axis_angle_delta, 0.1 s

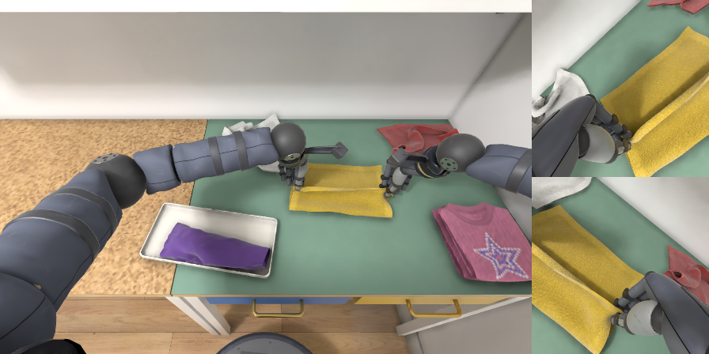R 540 -279 843, -22 7 -97, 97 15 -21, 0, tips 15 42 125, 23 53 126, 4 52 126, -13 47 121, -28 49 109. L 545 -47 843, -22 -8 -97, -97 12 21, 0, tips 15 -37 125, 22 -50 125, 4 -50 126, -12 -47 121, -28 -49 109. Base. Head 5 52. Camera 125 6 1401, 61 5 -79, 9 -100 0

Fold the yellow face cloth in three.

right position: 0.7 -0.1 -0.9; rotation: -0.08 1.00 0.00 1.5; thumb: 0.3 2.4 -0.9; index: -0.3 -1.4 -0.5; middle: 0.1 -0.7 -0.3; ring: 0.0 0.0 0.0; little: 0.0 0.1 0.0
left position: 0.7 0.0 -1.0; rotation: 0.24 0.97 0.00 1.6; thumb: 0.2 -2.5 -1.0; index: -0.3 1.3 -0.5; middle: 0.1 0.7 -0.3; ring: 0.0 0.0 0.0
base: 0.0 0.0 0.0
